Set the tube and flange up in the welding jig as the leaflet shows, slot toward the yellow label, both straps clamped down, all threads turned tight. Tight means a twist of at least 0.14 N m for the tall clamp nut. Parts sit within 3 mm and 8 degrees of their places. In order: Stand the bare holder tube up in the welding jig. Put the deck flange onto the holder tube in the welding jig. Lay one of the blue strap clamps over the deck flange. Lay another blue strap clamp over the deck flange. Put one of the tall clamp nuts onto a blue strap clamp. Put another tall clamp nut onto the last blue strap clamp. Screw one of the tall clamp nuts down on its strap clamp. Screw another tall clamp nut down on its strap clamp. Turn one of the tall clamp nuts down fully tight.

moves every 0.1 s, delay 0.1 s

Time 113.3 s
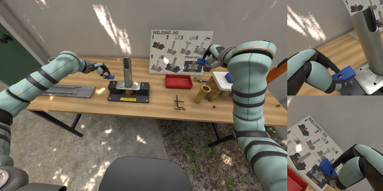C552 R566566346503589546508454588011t511523604i513554605m505538552e594595271 L445598359542591497488502401011t514478605i514447605m506462553e380569277 E505545

L504502499
L503502499500499500500
Rt503516495 L503502498
L503502498
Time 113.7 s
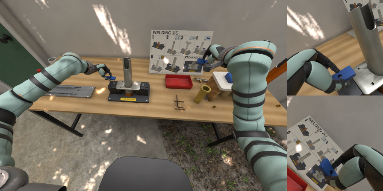C552 R566566346503589546508454588011t511523604i513554605m505538552e594595271 L447600359542590496488501401011t514478605i514447605m506462553e381570278 E505545

L504503498
L504503498
L503503499
L503503499
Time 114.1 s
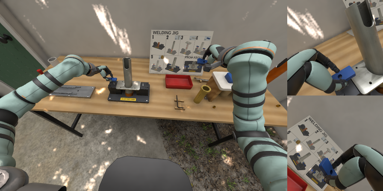C552 R566566346503589546508454588010t513523604i513554605m505538552e594595271 L448602359542590496489502401011t514478605i514447605m506462553e382572278 E505545

L503503498500499501500
L503503498
L502503498500500500500
L501503499
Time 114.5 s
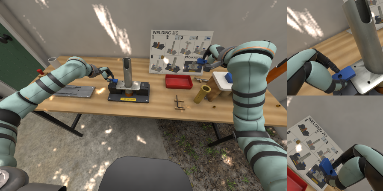C552 R566566346503589546508454588010t513523604i513554605m505538552e594595271 L449604358542591497489501401011t514478605i514447605m506462553e383573278 E505545

L500503499
L500503499
L501503499
L501503498
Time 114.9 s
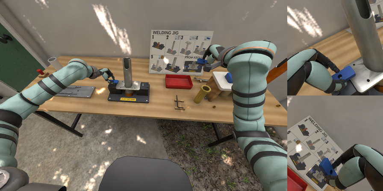C552 R566566346503589546508454588010t513523604i513554605m505538552e594595271 L450607358542591496489501401011t514478605i514447605m506462553e383574278 E505545

L500503498
L500503499
L500503499
L500503499
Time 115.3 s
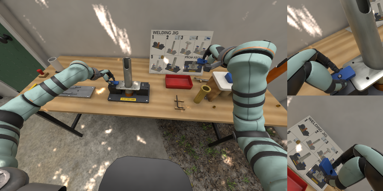C552 R566566346503589546508454588010t513523604i513554605m505538552e594595271 L450609358542591496489501401011t514478605i514447605m506462553e383576278 E505545

L500503499
hold
hold
Lt500485496i502515495
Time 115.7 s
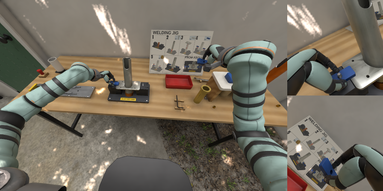C552 R566566346503589546508454588010t513523604i513554605m505538552e594595271 L450611358542591496489501401011t514478605i514447605m506462553e383576277 E505545

L500499499t500493499i501507498
Lt500501500i500499500
hold
Lt500502500i500499500
Lt500502500i500499500
Lt500504500i500497500
Lt499509500i500490500m500501504
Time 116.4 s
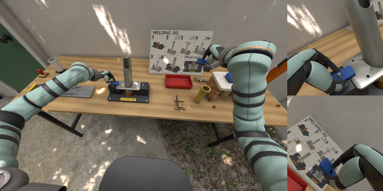C552 R566566346503589546508454588010t513523604i513554605m505538552e594595271 L449611359542591496489501401014t515480605i514444606m506462553e383576278 E505545

L501499498t498510500m500500505
Lt497509500i499493500m500500505
Lt497507499m500500505
L500499499t497505499m500500504
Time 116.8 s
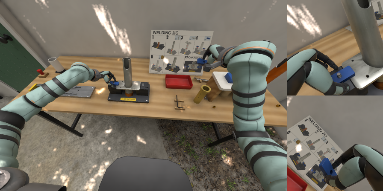C552 R566566346503589546508454588010t513523604i513554605m505538552e594595271 L450611358542591496489501401027t514488605i513435606m506463558e383576278 E505545

Lt497503499m500500504
R494501499 L497493499t499499500
R484505500500500502500 L493484500t501496501
R472509502500499503500 L490474499503499502500t501495501
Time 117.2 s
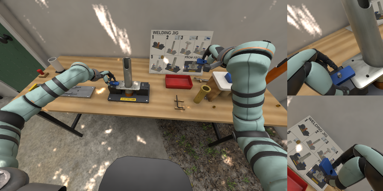C552 R564567346503589546508454589010t513523604i513554605m505538552e592596272 L449609358542591496489501401030t512491604i513435606m506463562e382574277 E505545

R463513503500499503500 L489466497507497506500
R456517503499499503500 L488459496512495510500
R450519503498499501500 L488454494516493513500
R448519504496500499500 L487450493518492515500
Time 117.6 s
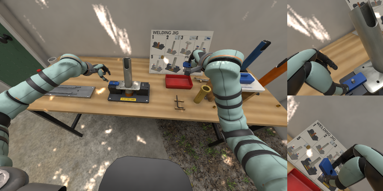C552 R546574348499590544509456589010t513523604i513554605m505538552e580600275 L443594358531594512494514401025t513487605i513435606m506463562e378565275 E505545

R448519505493500497500 L487449494518492515500
R447519505491500494500e462491517 L488453495516493514500
R446520505489501491500e470479523 L490461495513494512500
R446520505486502489500e471467529 L493470496510495509500
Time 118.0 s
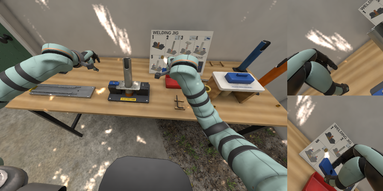C552 R526583351504593536507464593010t513523604i513554605m505538552e567599280 L437575357510593536499536407025t513486605i513435606m506463562e375558273 E505545

R448519506484502487500e464460528 L496479497507497506500
R453516506484502486500e455463520 L498488498
R459513505486502487500e451469511 L499495499501499501500
R469510502489502490500e460473507
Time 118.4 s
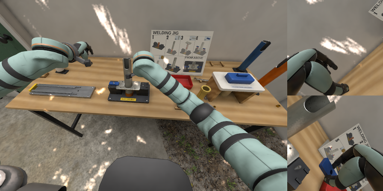C552 R501593353527596510506488599010t513523604i513554605m505538552e545581291 L434566356499589546500546411025t513486605i513435606m506463562e375554273 E505545

R480506501492501493500e475475506 L502498498
R490503500495500496500e487482504
Re496492502
hold
